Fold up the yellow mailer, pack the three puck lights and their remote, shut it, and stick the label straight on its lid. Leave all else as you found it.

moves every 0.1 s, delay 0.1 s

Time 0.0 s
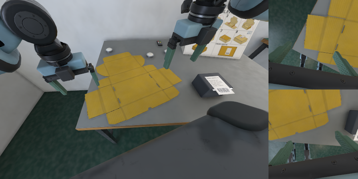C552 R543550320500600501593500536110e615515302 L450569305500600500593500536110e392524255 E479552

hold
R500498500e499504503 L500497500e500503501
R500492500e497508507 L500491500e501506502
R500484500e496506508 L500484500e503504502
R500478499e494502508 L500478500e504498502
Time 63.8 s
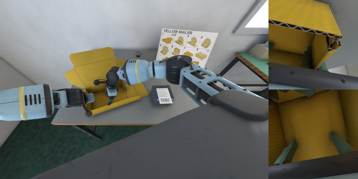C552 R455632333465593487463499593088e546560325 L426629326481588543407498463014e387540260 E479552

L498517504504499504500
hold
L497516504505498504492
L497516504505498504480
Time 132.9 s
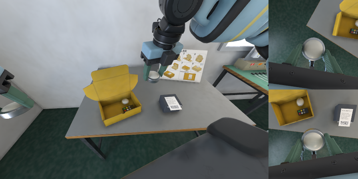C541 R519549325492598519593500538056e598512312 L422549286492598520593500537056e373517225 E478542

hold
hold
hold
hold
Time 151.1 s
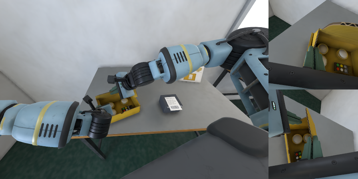C542 R471580335432567529468437570002e582522321 L451602327463556574589500545002e405536268 E478542

hold
hold
hold
R498501502500500500500
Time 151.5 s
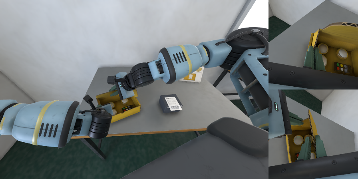C542 R471580334432567528467437570013e582522321 L452602327464556574590500544002e405536268 E478542

R493504503502501501500
R491504503502501501487
hold
R498498502499500500500 L500500500500501501511
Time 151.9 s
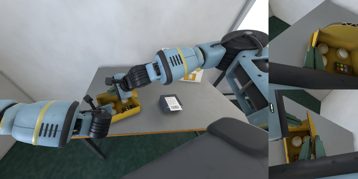C542 R468581335431566530468436569003e580524322 L452602327464556574590500544002e405536268 E478542

R499498502498500499500 L500500500500504501500
R499497502 L501501496499505501518
L503503490498502500500
L503504484496500498500
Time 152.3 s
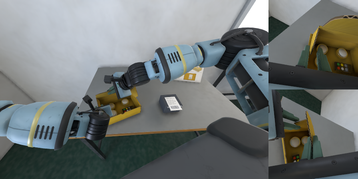C542 R468581336432567528468437571002e579522322 L452602326467557575592501539021e404535267 E478542

R500500500500500500500 L500505478493500497500
L484507481490500495491e478495485
L464511490487499491500e463494472
L450514504484499486484e454495461
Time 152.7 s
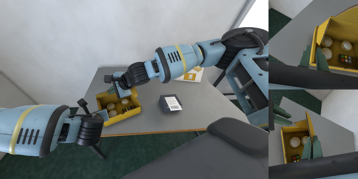C542 R468580336432567528468437571002e579522322 L445605318472570566592500540012e394534260 E478542

L446514518480500483500
L453513529480502481500
L465513536483503479500
L477515539487504478500
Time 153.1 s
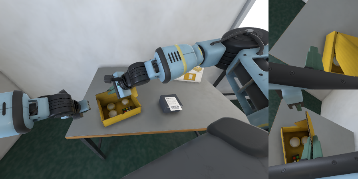C542 R468580336432567528468437571002e579522322 L427610328491588546591488541000e383534250 E478542

L488516542492504477500
L496516543496504478500
L504516541499504480500
L511516538500504482500
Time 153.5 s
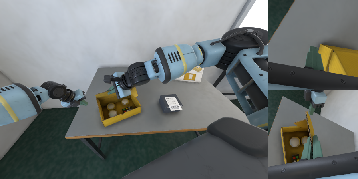C542 R468580336432567529468437571002e579522322 L423617346523590536585463538000e386546253 E478542

R500500501 L519514533501504484500
R500499502 L528511528501503486500
R499499503502500501500 L532507519501503490500
R499499503506500502500 L531504510501502493500
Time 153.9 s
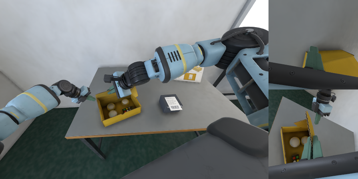C542 R468580336432567529468437571002e579522322 L432622359545582536575444534000e400560263 E478542

R500501502511500505500 L524502503e508501505
R500502500516499507500 L518501499500500499500e500498501
R500504499521499509500e511544505 L511499498e497498499
R499504499525499511500e512563504 Le498500499
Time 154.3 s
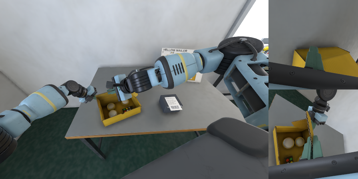C542 R468580337427556539472423558002e581528323 L441622360549580535573440533000e405562266 E478542

R499504500527500513500e512574499
R499504500528500514500e511576492
R500504500528500514500e510574484
R501505500527500513500e509569478
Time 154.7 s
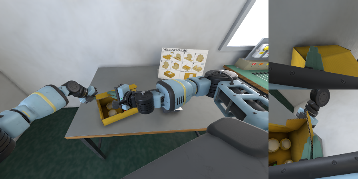C542 R468582336420524554487404525003e586556322 L441622360549580535573440533000e404562266 E478542

R501506501526500513500e507561476
R501507501525501512500
R500506501524501511500
R500506502524501511500
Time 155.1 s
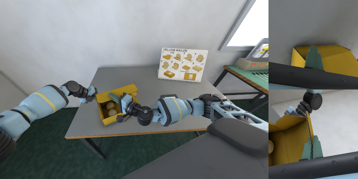C542 R468585336418490556504401488002e589580313 L441622360549580535573440533000e405562266 E478542

R500506503524501511500
R500507503523501510511
R499508502512501505500
R499511501497501498524
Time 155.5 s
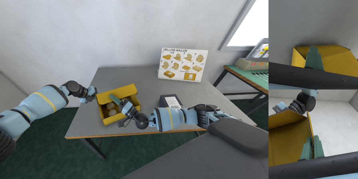C542 R468588337421461548518411457013e586592307 L441622360549580536573440533000e405562266 E478542

R500514499484501493500
R501518497476501489518
R502520494473500487500e509488505
R502520491473500487500e505478514
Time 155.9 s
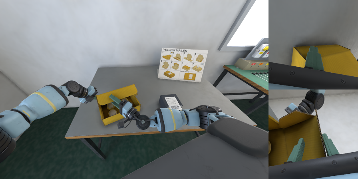C542 R468594336419482556508402481048e587593306 L441622360549580536573440533000e404562266 E478542

R501522490472500487511e500472518
R501523489470499485500e497467521
R502522488469499484500e495465520
R503522487468500484506e493465519
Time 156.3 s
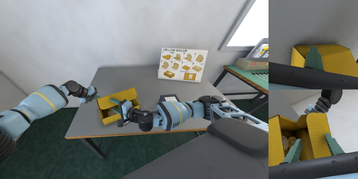C542 R469601332419520555490403521060e589582313 L441622360549580536573440533000e404561266 E478542

R502520487467500484500e490465518
R501519489470499485500
R500517493478499489500
R499516495486499493500
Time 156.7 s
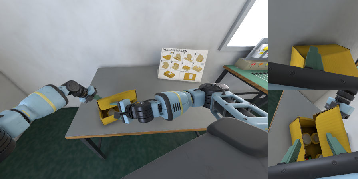C542 R471608326427556539474424559067e586569319 L441622360549580536573440533000e404561266 E478542

R498516496491500495500
R498515496495500497500
R499517495
R501518494
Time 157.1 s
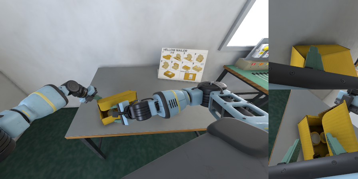C542 R471614324430563533470432567066e584568320 L441622360549580536573440533000e405561266 E478542

R503518492
R506511489
R509496484
R511480485498500499500
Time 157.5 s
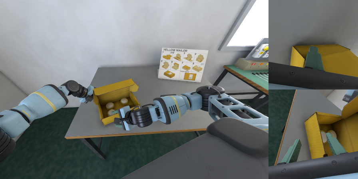C542 R473619318430564532470432567066e586573318 L441622360549580535573440533000e405561266 E478542

R510464492495500497500e506470508
R506460506492500496500
R502469523490500495500
R499486532490499495500
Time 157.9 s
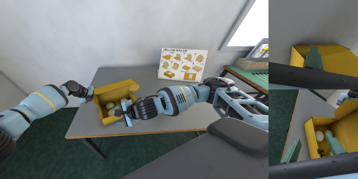C542 R476606319433569527467440573066e587563320 L441622360549580535573440533000e405561266 E478542

R499507531492500497500
R500524520494500498500
R502533506
R503531497 L499500501
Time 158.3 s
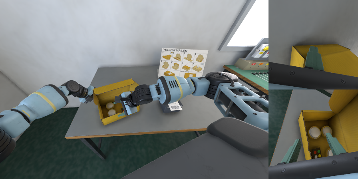C542 R476610330436575519464450579066e587558322 L441622360549580535573440533000e405561266 E478542

R502526495 L496496502
R501519497 L491486499
R500515498 L487471492
R500510499 L487469489
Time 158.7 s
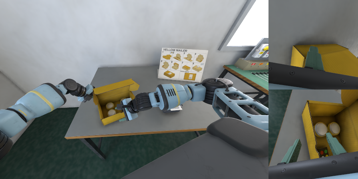C542 R477621328436575519464450578066e587564320 L439618360549580535573440533000e403560265 E478542

L493483492
hold
L500501500
hold
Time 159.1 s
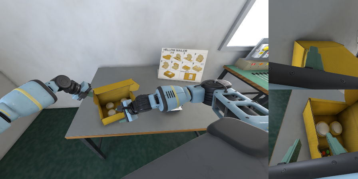C542 R477623328436575519464449578066e587566320 L436611357549580535573440533000e397556262 E478542

hold
hold
hold
L499500500
hold
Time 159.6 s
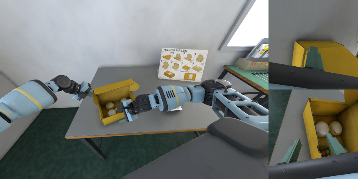C542 R477623328436575519464449578066e587566320 L436611357549580535573440533000e397556262 E478542

hold
hold
R505490495500500500494e504492501 L490495491
R511479491500501500490 L480490480501500501500e473489479
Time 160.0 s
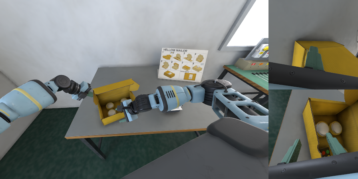C542 R477622327436575519464450578066e587566320 L436611357549580535573440533000e397556262 E478542

R521474492498506501500 L476487470503501507500e465480471
R532474496496511501495 L480486463506501513510
R540476506494516502500 L487487460508502518506
R542476515493519503496 L493485459509502521508
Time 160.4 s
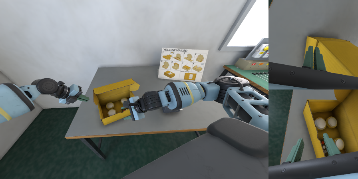C542 R488611325437574523474452584051e596560318 L426606343538583540581449529007e384548251 E478542

R543478522492522503500 L500486457509502522500
R543478529492523503495 L507486456509502523515
R541479534492523503500e530484481 L516487459509502523500
R540480538492523503496e522483484 L524486465510502524508
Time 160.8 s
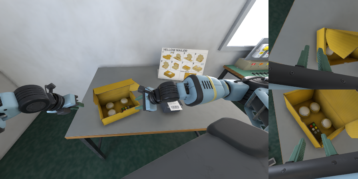C542 R507601335443575534506462592042e612555309 L427600324511585551595475520022e375536238 E478542

R533482542492523503500 L530488479510502523500
R526485543493521503500 L535490495509502520506e529486537
R513489540495515502500 L533493508506501515500
R501492536498508501500 L528496515504501511500
